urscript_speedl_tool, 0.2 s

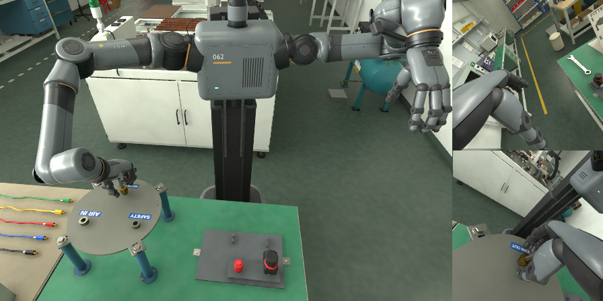R -326 616 546, 1 100 0, 36 -1 93, 37, tips 17 20 124, 26 74 124, 6 73 124, -13 40 66. L 399 331 512, 0 100 0, -5 0 100, 96, tips 17 13 122, 29 -106 123, 6 -107 125, -18 -107 121. Base. Camera 802, -1 65 76, 100 1 0

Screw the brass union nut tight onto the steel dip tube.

speedl(in_tool([-0.003, -0.005, -0.001, 0.00, 0.00, -2.01]), a=5) # right
rq_move(156) # right
set_thumb([0.000, 0.000, 0.000]) # right
set_index([0.000, 0.000, 0.000]) # right
set_middle([0.000, 0.000, 0.000]) # right
set_ring([0.000, 0.000, 0.000]) # right
speedl(in_tool([0.000, 0.000, 0.000, 0.00, 0.00, 0.00]), a=5) # left
rq_move(0) # left
set_thumb([0.000, 0.000, 0.000]) # left
set_index([0.000, 0.000, 0.000]) # left
set_middle([0.000, 0.000, 0.000]) # left
set_ring([0.000, 0.000, 0.000]) # left
set_base([0.000, 0.000, 0.00])
